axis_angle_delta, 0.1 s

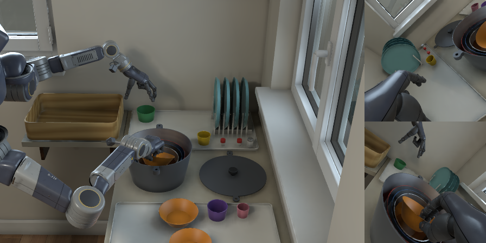R 537 141 133, 14 29 -95, 41 85 32, 0, tips 15 44 123, 23 54 125, 7 55 125, -10 43 56, -22 42 50. L 503 501 191, -1 0 -100, -98 17 1, 96, tips 15 10 124, 24 -104 125, 6 -104 125, -10 -40 66, -22 -39 59. Base. Camera 503 -1396 1206, 8 85 -51, 100 -9 1

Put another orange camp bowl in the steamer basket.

right position: 0.0 0.0 -1.7; rotation: -0.96 0.26 0.00 1.2; thumb: 0.7 4.0 -2.8; index: -0.5 -2.4 -1.4; middle: -0.3 -2.5 -1.6; ring: 0.0 0.0 0.0; little: 0.1 0.0 0.0
left position: 0.0 0.0 0.0; thumb: 0.0 0.0 0.0; index: 0.0 0.0 0.0; middle: 0.0 0.0 0.0; ring: 0.0 0.0 0.0; little: 0.0 0.0 -0.1
base: 0.0 0.0 0.0
